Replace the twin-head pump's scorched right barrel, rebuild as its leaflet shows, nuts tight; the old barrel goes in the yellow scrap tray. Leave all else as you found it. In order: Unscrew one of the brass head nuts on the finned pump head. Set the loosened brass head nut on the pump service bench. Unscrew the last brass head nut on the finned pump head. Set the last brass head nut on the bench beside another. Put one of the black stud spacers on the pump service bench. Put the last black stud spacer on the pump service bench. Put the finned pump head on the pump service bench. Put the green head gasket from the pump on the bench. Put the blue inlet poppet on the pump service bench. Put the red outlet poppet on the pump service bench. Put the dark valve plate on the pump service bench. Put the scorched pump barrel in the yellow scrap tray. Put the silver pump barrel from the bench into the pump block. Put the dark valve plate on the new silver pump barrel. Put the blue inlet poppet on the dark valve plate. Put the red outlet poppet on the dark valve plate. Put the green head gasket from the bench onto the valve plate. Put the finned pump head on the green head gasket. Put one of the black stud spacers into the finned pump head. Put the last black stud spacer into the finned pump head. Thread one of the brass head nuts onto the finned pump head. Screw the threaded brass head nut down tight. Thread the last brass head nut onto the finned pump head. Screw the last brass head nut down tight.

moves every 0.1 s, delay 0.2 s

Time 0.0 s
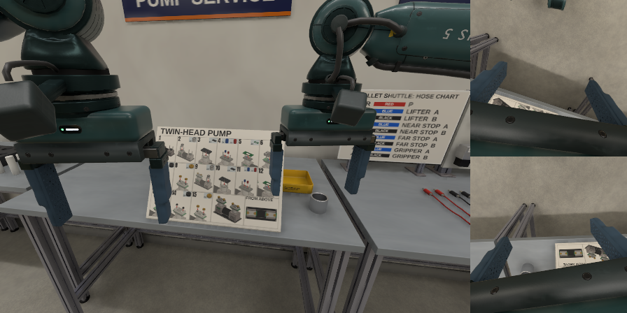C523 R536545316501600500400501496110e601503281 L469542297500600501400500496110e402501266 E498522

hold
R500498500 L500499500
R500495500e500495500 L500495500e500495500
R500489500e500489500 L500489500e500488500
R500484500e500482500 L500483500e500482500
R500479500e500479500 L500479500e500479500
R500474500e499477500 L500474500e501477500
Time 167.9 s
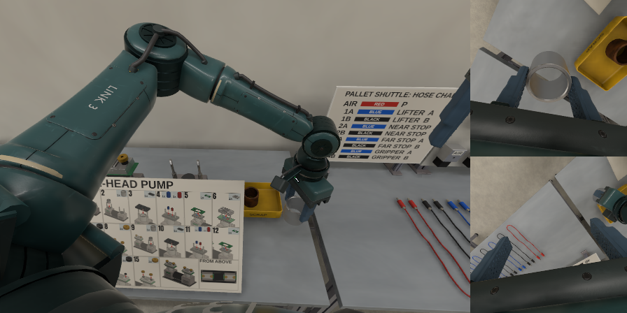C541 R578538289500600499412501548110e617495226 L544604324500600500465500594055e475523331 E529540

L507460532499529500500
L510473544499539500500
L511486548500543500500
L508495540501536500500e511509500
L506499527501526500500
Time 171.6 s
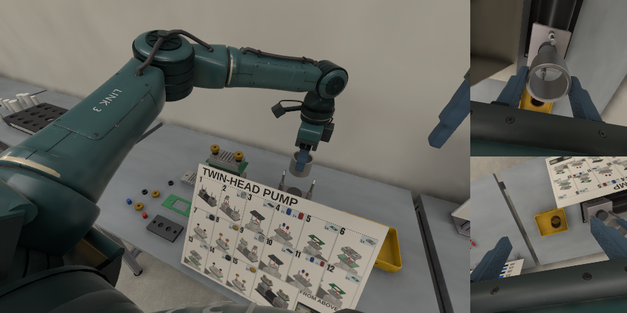C541 R578538289500600499412501548110e617495226 L550591349500600500543500591055e479525331 E529540

hold
L501504498
L502510497
L502520498
L501528499e503511501
L500531500e503513501
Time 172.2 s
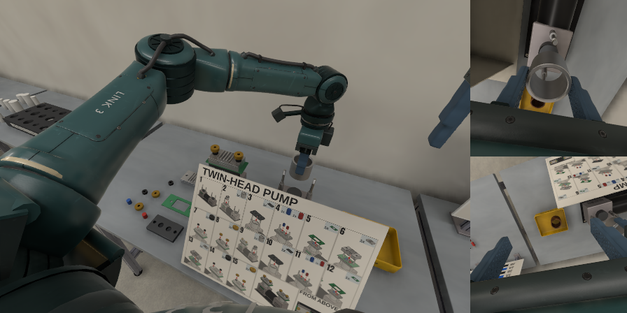C541 R578538289500600499412501548110e617495226 L551594348500600500543500591055e479527331 E529540

L500531500e504515501
L500528500e504515501
L500524500e502511500
L500519500
L500515499
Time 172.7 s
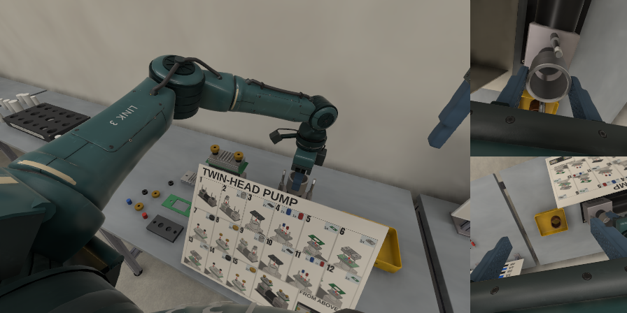C541 R578538289500600499412501548110e617495226 L551610348500600500542500591055e481534332 E529540

L500515500
L499517500
L499515500
L500511500
L500506500
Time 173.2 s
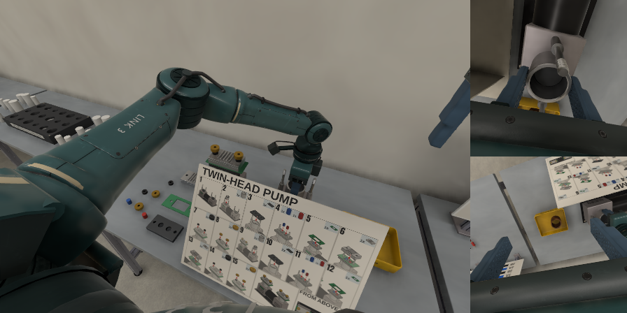C541 R578538289500600499412501548110e617495226 L551618348500600500542500591055e482539332 E529540

hold
hold
L500502499500500500514
hold
hold
hold
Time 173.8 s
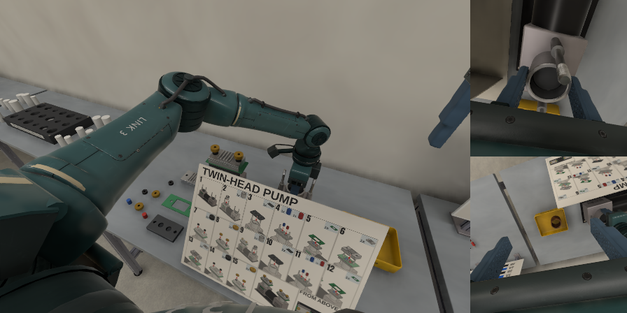C541 R578538289500600499412501548110e617495226 L551620348500600500542500591055e483541332 E529540

L500498500
L500491500
L500481501
L500465501e495478500
L500452500e495473500
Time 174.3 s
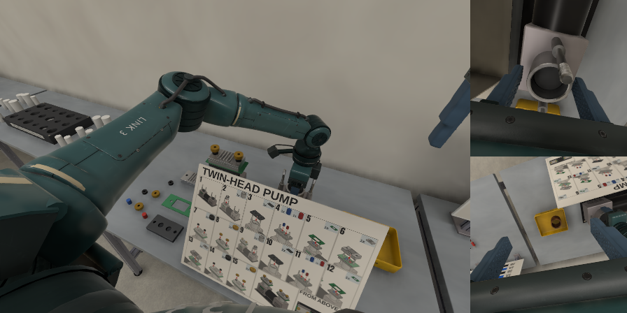C541 R578538289500600499412501548110e617495226 L551619348500600500542500591069e482540332 E529540

L500444500e493469498
L498443500
L491448500
L481455498499500500505
L466470496
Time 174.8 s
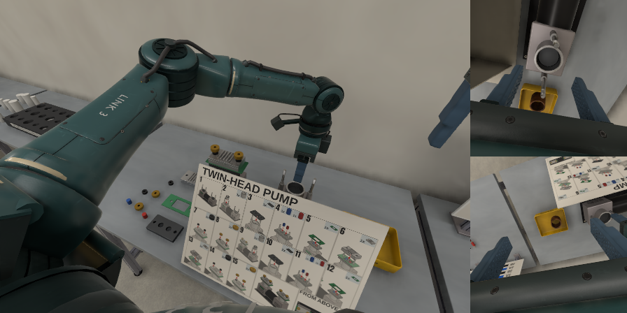C541 R578538289500600499412501548110e617495226 L550595348500600500543500591069e479527331 E529540

L454482495e453486503
L446492495e446489501
L443498494e443495498
L442501493e443501495
L441501493e443503491
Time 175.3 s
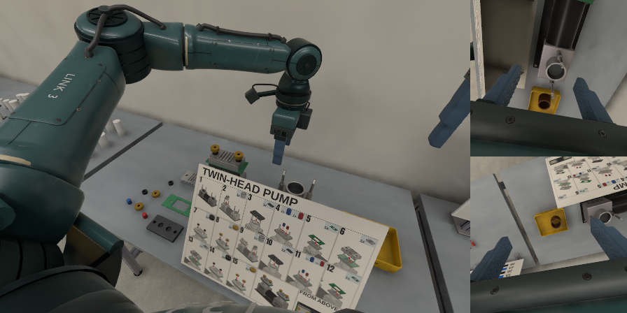C541 R578538289500600499412501548110e617495226 L532580346501600500543500590074e459518332 E529540

L441500494
L441501493
L441501493
L441501494
L442502494
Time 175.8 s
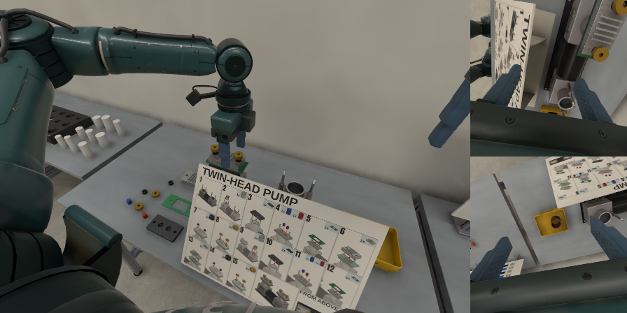C541 R578538289500600499412501548110e617495226 L502580343501600500543499590074e429520327 E529540

L442504494
L443510494
L445518494
L449528494
L456537495
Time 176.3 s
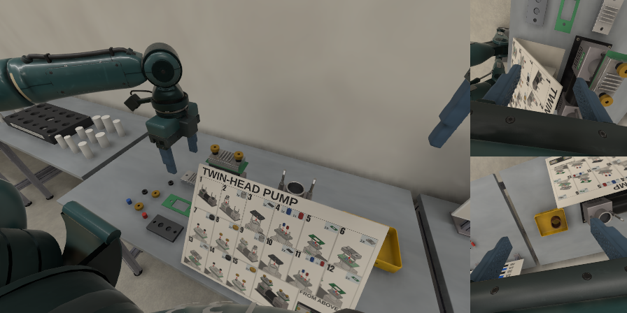C541 R578538289500600499412501548110e617495226 L472582339501600501543499590074e402532311 E529540

L466546496
L475552497
L485555498
L492557498
L496558499
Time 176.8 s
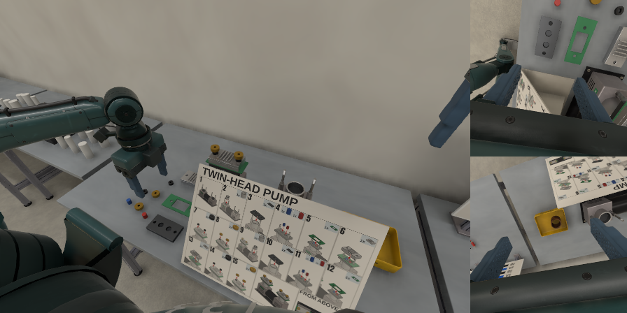C541 R578538289500600499412501548110e617495226 L451602337500600500543500591074e390544295 E529540

L498557499
L500556500
L500553500
L500541499
L500527499e510506510
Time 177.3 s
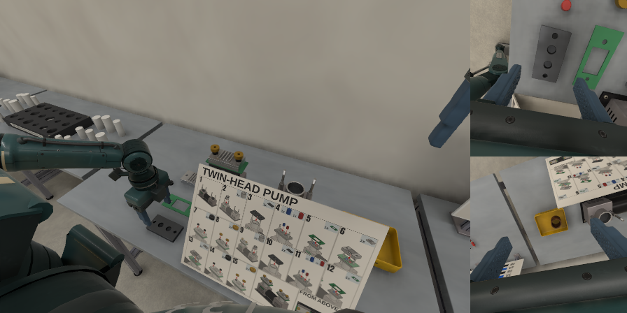C541 R578538289500600499412501548110e617495226 L449632337500600500542500591074e393544301 E529540

L501512500
L500504500
hold
L500500500
hold
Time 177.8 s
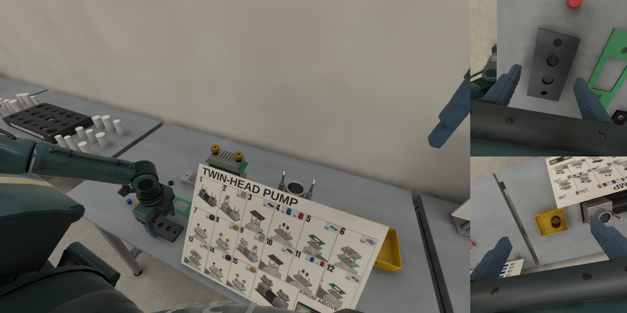C541 R578538289500600499412501548110e617495226 L449645337500600500542500591074e397546306 E529540

hold
hold
L501500500
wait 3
L500507501
L499513502
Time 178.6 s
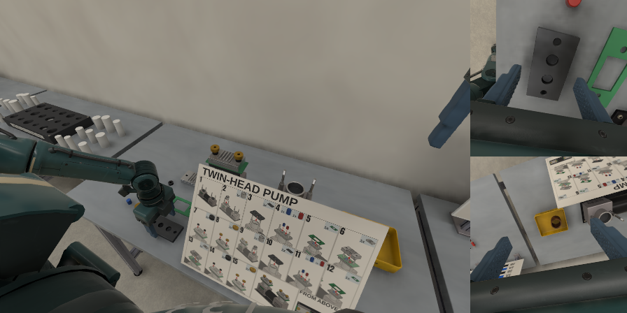C541 R578538289500600499412501548110e617495226 L449645337500600500542500591074e397546307 E529540

L499516501
L500515500
L500509499
L500503500
hold
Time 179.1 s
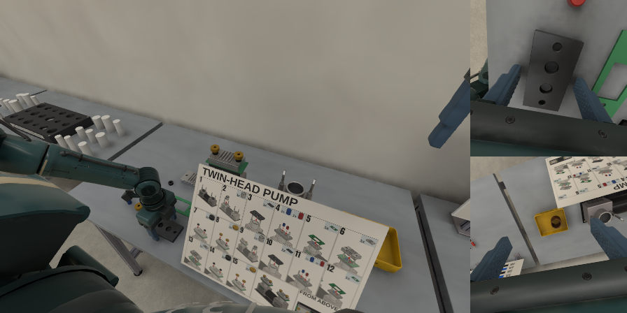C541 R578538289500600499412501548110e617495226 L449652337500600500542500591074e400547310 E529540

hold
L500500500500500500460
L500500500500500500460
L500500500500500500460
L500500500500500500460
L500500500500500500490
L500500500500500500490
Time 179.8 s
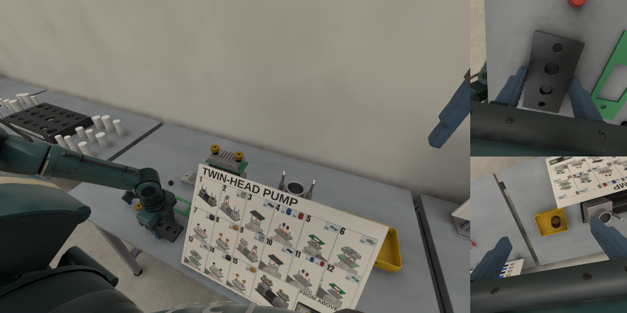C541 R578538289500600499412501548110e617495226 L449652337500600500542500591056e400548310 E529540

L500496500500500500490
L500488500
L500475501
L500461501
L501450501
L501446500
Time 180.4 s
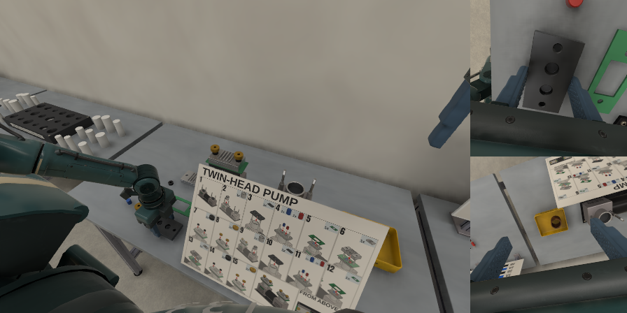C541 R578538289500600499412501548110e617495225 L449647337500600500542500591056e398546307 E529540

L501444501499500500500
L500444501
L501444501
L504444501
L509446501
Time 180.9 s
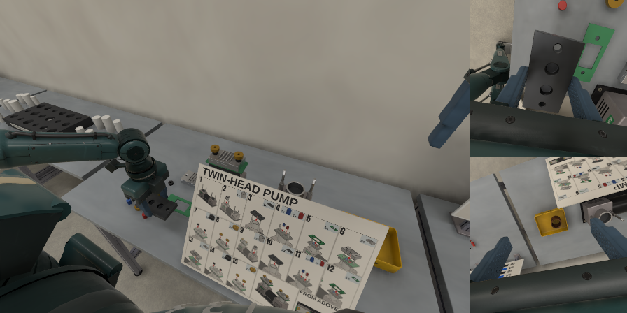C541 R578538289500600499412501548110e617495226 L449620337500600500542500591056e390543296 E529540

L515447502
L524451503
L533456505
L541464505
L547473506
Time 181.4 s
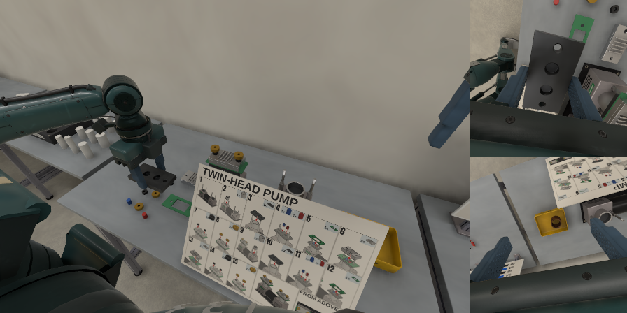C541 R578538289500600499412501548110e617495226 L455592338500600500542500591056e392541298 E529540

L552482506e538484539
L554489506e542485537
L555494506e543487533
L556498505e547489530
L556500506e548490526
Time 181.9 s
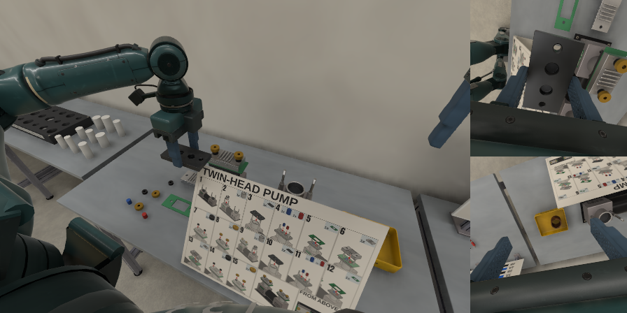C541 R578538289501600499412501548110e617495226 L479578341500600500543501590056e409534318 E529540

L556500506
L556500506
L555500506501500500500
L555500506
L556500506e554495506
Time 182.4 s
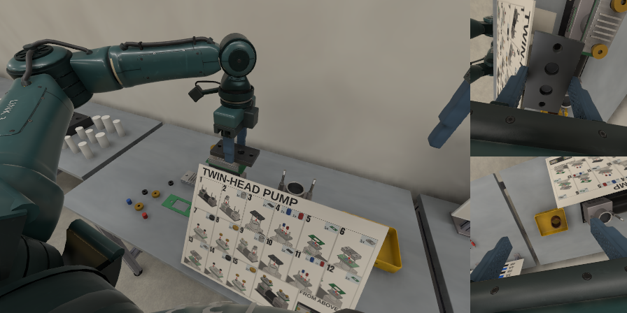C541 R578538289501600499412501548110e617495226 L509578343500600499543501590056e436530331 E529540

L556501507501500499500e553495502
L555501507
L550505506
L542514505
L529526504
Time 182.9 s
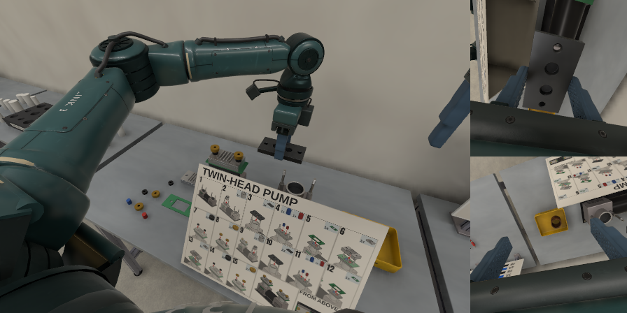C541 R578538289501600499412501548110e617495226 L538578346500600499542501591056e464528334 E529540

L515538503
L505540502
L500531502e501513501
L500518501
L500507500
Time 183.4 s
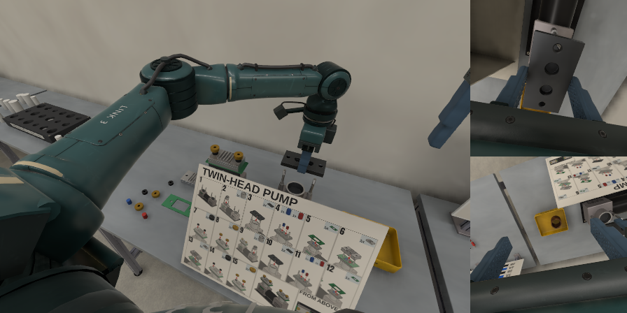C541 R578538289500600499412501548110e617495226 L551593348500600500542500591056e478536333 E529540

hold
hold
hold
hold
L499503500
L499508500
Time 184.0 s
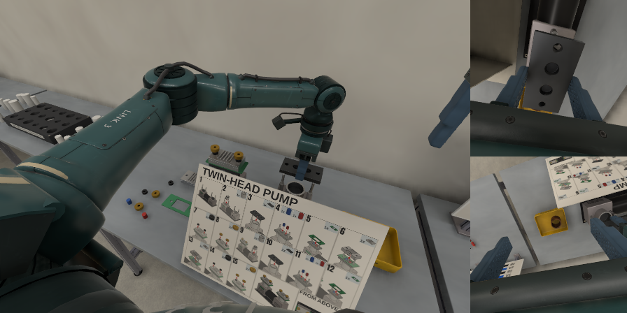C541 R578538289500600499412501548110e617495226 L551597348500600500542500591056e478538333 E529540

L499512500
L500514500
L500519499
L500523499
L500524500
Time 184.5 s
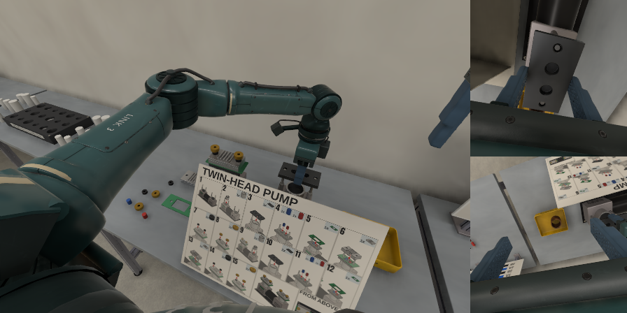C541 R578538289500600499412501548110e617495226 L551603348500600500542500591056e478540333 E529540

L500522500
L500516500
L500511500
hold
L500502499
